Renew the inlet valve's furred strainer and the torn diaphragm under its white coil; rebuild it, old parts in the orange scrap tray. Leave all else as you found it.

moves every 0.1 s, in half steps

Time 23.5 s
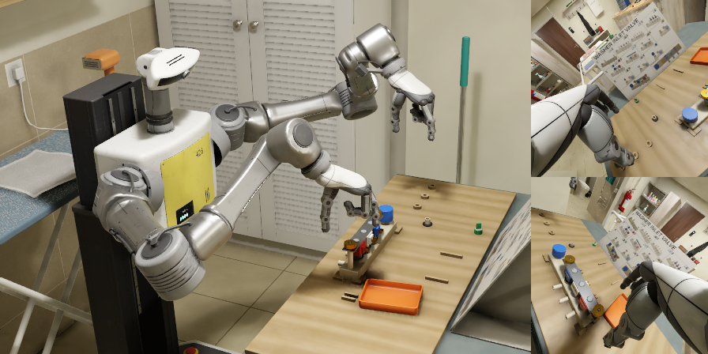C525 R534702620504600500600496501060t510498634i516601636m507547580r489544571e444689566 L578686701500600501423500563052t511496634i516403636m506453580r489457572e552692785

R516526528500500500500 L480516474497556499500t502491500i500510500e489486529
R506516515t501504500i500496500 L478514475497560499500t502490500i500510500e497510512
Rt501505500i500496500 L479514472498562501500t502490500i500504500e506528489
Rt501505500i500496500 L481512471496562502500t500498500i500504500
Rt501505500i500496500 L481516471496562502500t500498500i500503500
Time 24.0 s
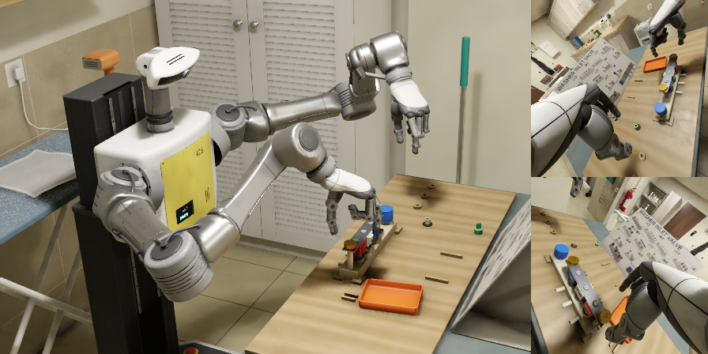C525 R535706623504600500600496501049t511505634i517594636m507547580r489544571e447691567 L574690695500600500461500592035t513484634i516413636m506453580r489457572e551693787

Rt501505500i500496500 L480514474498562501500t500499500
Rt501505500i500496500 L480514474498562501500
Rt501504500i500496500 L480514474498562501500t500502500i500501500
Rt501504500i500496500 L481516471498562501500t500497499i500506499m500500499r500500499
Rt501504500i500495500 L482516473500562500500t500501500i500501500m501500500r500499500
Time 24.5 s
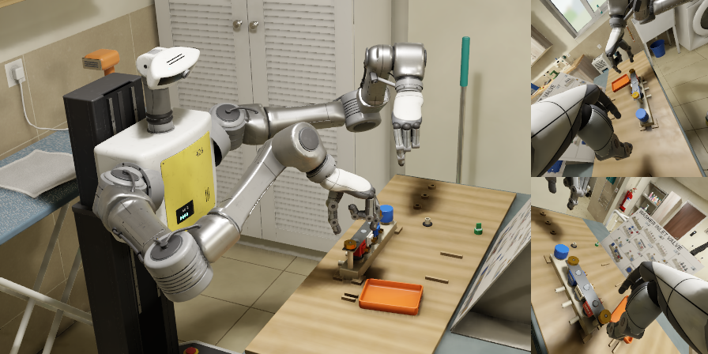C525 R535705623504600500600496501038t512513634i517587636m507547580r489544571e447691567 L569695687499600498521502598031t513483634i516419635m506453580r489457571e554698778

Ri500495500 L480516474500560500500t500499500
Rt501503500i500495500 L481516476498560501500t500499500m500500501
Ri499495500 L482518475498562501500e507492451
Rt500502500i499495500 L482520475500562500500t500499500r500501500e506476454
Rt500502501i500494500e503504501 L483520477500560500500e504462459
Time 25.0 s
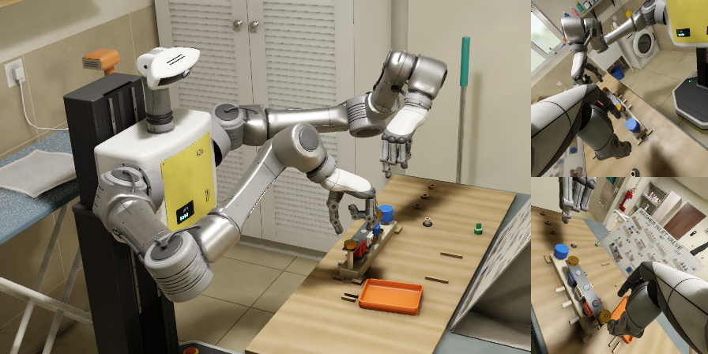C525 R535705623504600500600496501031t513516634i516580636m507547580r489544571e447691567 L565700681498600498569503572031t513482634i516417636m507453581r489456572e556698765

Rt500503501i500494500 L481520478500560500500e503456457
Rt500504500i500494500 L484522479500560500500e500450456
R498498501t501505500i500494500 L484522479498562501500e498450451
Rt501506500i500494500 L485524480498560501500e496452447
Rt501505500i500494500 L485526480500556500500e495464443
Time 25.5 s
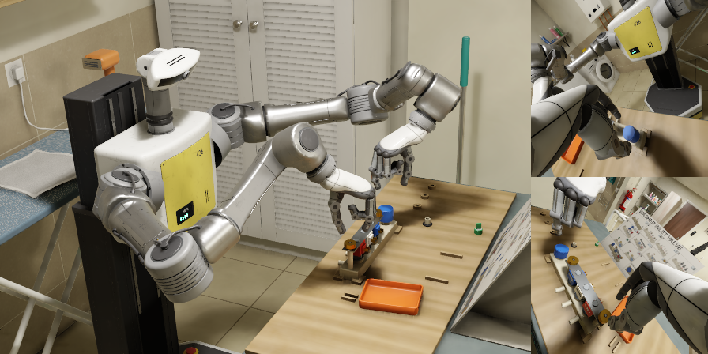C525 R535705623504600500600496501019t514523634i516570636m507547580r489544571e447691567 L561707675496600498596504526031t513482634i516417636m507453581r489457572e556685755

Rt501505500i500493500 L485528480500548500500e496478445
Rt501506500i501493500 L486526482500534500500e496490456
Rt501505500i501493500 L487524486500518500500e498496470
Rt501506500 L492516491e499502483
Rt501505500 Le500498489
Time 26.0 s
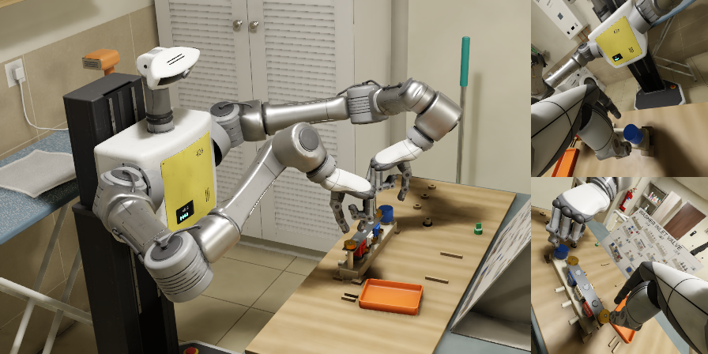C525 R535705623504600500600496501008t515530634i517561636m507547580r489544571e447691567 L559713671496600500600504505031t513482634i516417636m507453581r489457572e555682747

Rt501506500 L498500501500500500500
Rt501506500
Rt501506500
Rt501503500 Li500502500
R498508501t501504498i501495498m500500499r500500499 L496506502
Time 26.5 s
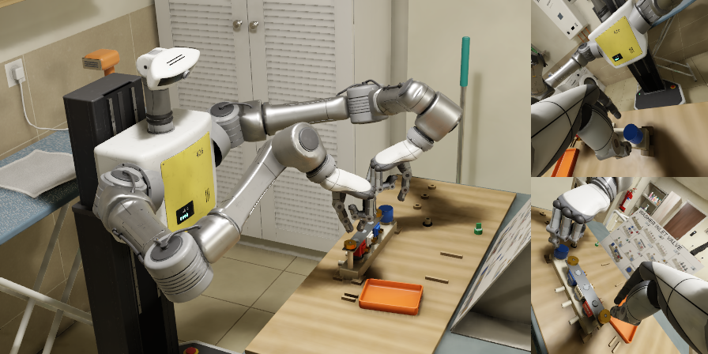C525 R535705623504600500600496501000t517539634i517560636m507547580r489544571e447691567 L559713671496600500600504505031t513482634i516418636m507453581r489457572e555682746

R496520502t500502500i500500499m500501500r500499500 L497518503t500495499i500506499m500500499r500500499
R496526502i500501500m500500501 L497530503t500498500i500501500r500499500
R497522503m500500501r500500501 L497534503t500498500i500503500
R497516503 L495530502i500499500
R496512502 L496522502i500499500m500500501
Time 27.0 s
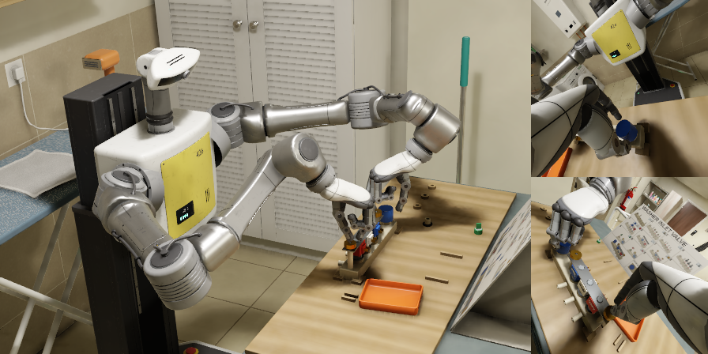C525 R535711623504600500600496501000t517541635i518560635m507547581r489543571e446695567 L558720671495600500600505505026t514480634i516421636m507453580r489456571e556686748

R498506501 L496510502r500501500
R498502501
hold
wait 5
Lt501498500i500503500
L498498501502498499500t501496500i500505500
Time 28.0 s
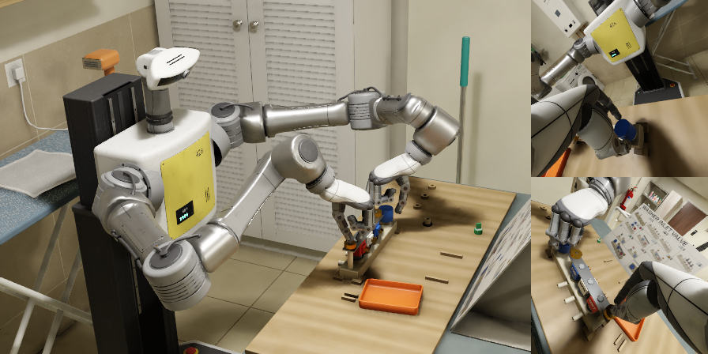C525 R535712623504600500600496501000t517541634i518560635m507547581r489544572e446695566 L558721672496600500600504505025t514479634i517421636m507453580r489457571e556687748

L498498501502496499500t501496500i500505500
L498498501499494498500t501496500i500505500
L499498503497492499500t501497500i500505500
L499498503500486500500t501497501i500506500
L499498503500478500500t501497501i500506500
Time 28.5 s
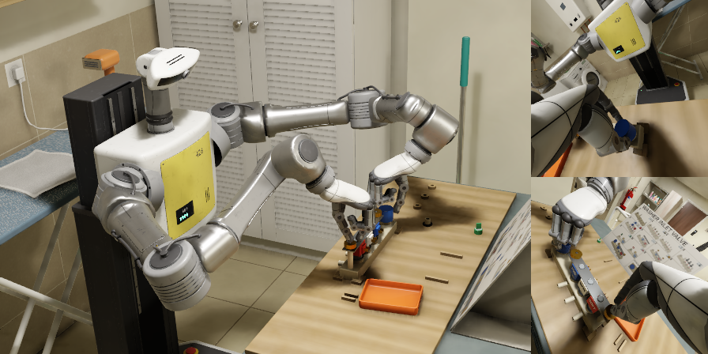C525 R535712623504600500600496501000t517541634i518560635m507547581r489544572e446695566 L558721671496600500599504514018t514474635i517427636m507453580r489457571e556687750

L498498501500468500500t500498500i500504499m500500499
L499500503498454501500t501492497i501509497m500500497r500499498
Rt500499500 L499500503498440501500t501486496i501513496m500500496r500500497e499496564
L499498503498424501500t501486496i501513496r500500497
L499498503500412500500t501486497i502514496m500500497r500500497
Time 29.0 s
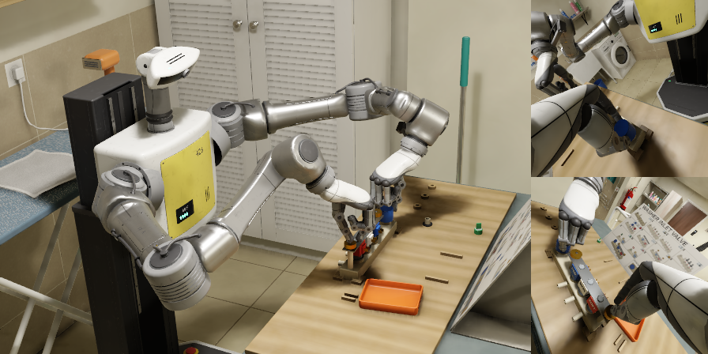C525 R535712623504600500600496501000t517541634i518560635m507547581r489544572e446695566 L558721671497600499584503554016t515473634i516429635m507453577r489457569e556686764

L499496503497408499500t501486497m500500497r500500497e485478590
L499496503497406499500t501486497m500500497r500500497
L497498503497406499500t501486497m500500497r500499497
L499498503497406499500t501486497m500500497r500499497
L496498502497408499500t501486497m500500497r500499497
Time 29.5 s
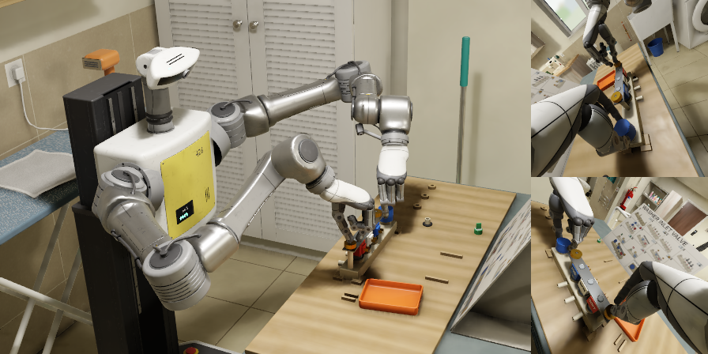C525 R535712623504600500600496501000t517541634i518560635m507547581r489544572e446695566 L558721672499600497509503600016t515473634i517429635m507453572r489456563e551678784

L496498500497406499500t501486497m500500497r500499497
L496498500497406499500t501487497m500499497
L496498500499406498500t501486496r500499498
L496498500499406498500t501486496m500499499r500499499e511492456
L496498500499406498500t501486497m500499499
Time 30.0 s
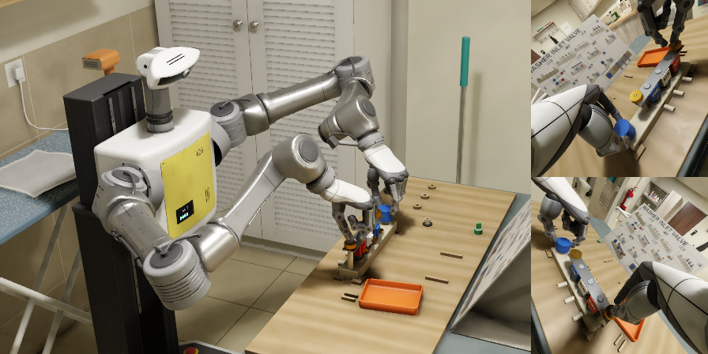C525 R535712623504600500600496501000t517540634i518560635m507547581r489544572e446695566 L558721672501600497439503579016t515473634i517429635m507452568r489454560e550675783

L495498498499406498500t501487497r500499500
L497498497502406499500t501487497
L497498497502406499500t501487497e510476398
L497498497504408498500t501486497e500458395
L497498497504406498500t501486497e484426393
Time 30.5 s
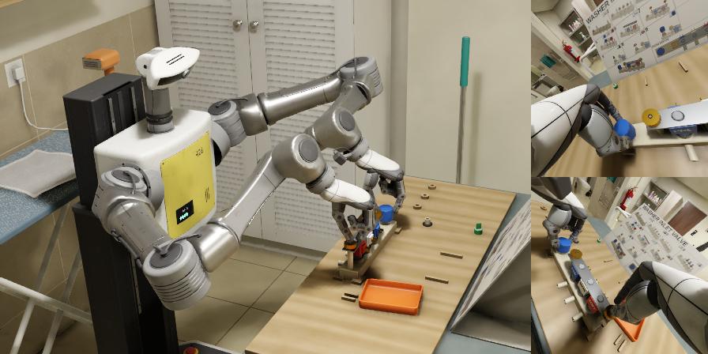C525 R535712623504600500600496501000t517540634i518560635m507547581r489544572e446695566 L558721672503600499400503500017t515473634i517429635m507451567r489453560e553669762

Rt500500501 L497498497504408498500t501486497e468404396
L497498497504422498500t501486497e461408410
L497498497502438499500t501487497e462428427
L497498499502456499500t500487497e470454447
L497498499502472499500t500487497
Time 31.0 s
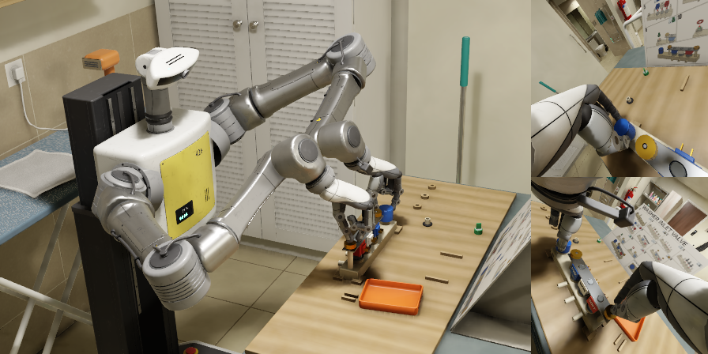C525 R535712623504600500600496501000t517541635i518560635m507547581r489544572e446695566 L558721672503600502416504446016t515472634i517428635m507451567r489453560e545650744

Rt500499500 L497498499502486499500t500487497e490488478
Lt500487497
Lt500487497
Lt500487497
Rt500499499 L499498498t500491498i501511497
L499498498500504500500t500497499i500504499e498498496
L497498499500512500500t500501500i500499500e493486503
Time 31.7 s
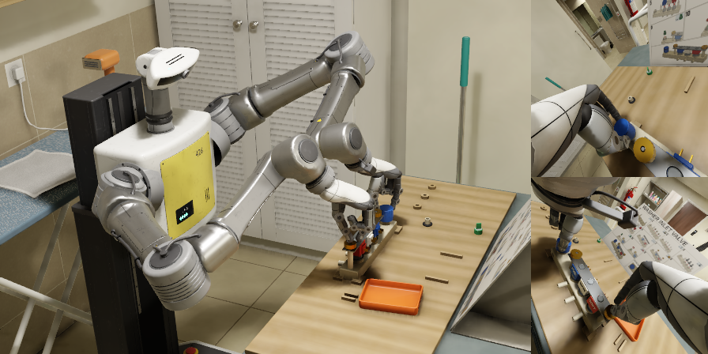C525 R535712623504600500600496501000t517541634i518560635m507547581r489544572e446695566 L558721672503600502418504443017t515472634i516427635m507451567r489453560e543647741

L497498499500534500500e493480523
L498498501500560500500t500501500i501500500
Rt500500501 L499498503500584500500t500501500i501500500
R499500503500500500500 L499498503498600501500t499503500i500498500
Rt500499501 L499498503498606501500t499505500i500494500m500501504r500501503
